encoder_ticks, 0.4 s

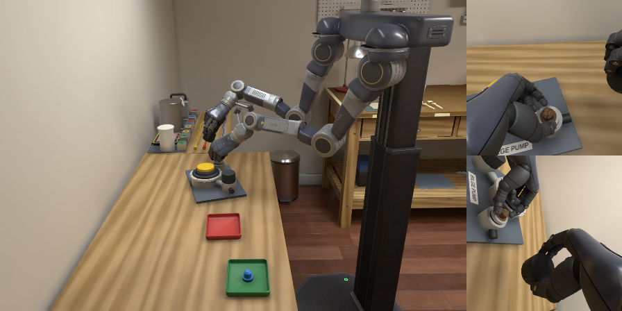R joints 40 25 -4 79 53 -82 -95, 540 -361 136, 45 -4 -89, 53 82 23, 43, tips 15 17 124, 24 75 125, 7 75 126, -10 43 56, -22 42 51. L joints -56 36 14 54 -32 -48 78, 521 -224 78, 12 -49 -86, -97 -23 0, 15, tips 15 -26 124, 16 -69 125, 6 -43 75, -10 -40 66, -21 -39 60. Torso joints 729. Base. Camera 629 1219 692, -11 -92 -39, -99 13 -3
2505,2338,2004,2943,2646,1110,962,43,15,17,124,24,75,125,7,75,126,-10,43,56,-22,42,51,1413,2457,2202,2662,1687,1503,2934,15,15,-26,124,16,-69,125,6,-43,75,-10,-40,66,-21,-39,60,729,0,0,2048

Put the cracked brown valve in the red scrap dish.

2505,2338,2004,2943,2646,1110,962,28,17,40,119,22,63,123,7,63,123,-10,43,56,-21,42,51,1413,2457,2202,2662,1687,1503,2934,7,16,-32,124,16,-62,125,6,-43,75,-11,-40,66,-21,-39,60,729,0,0,2048
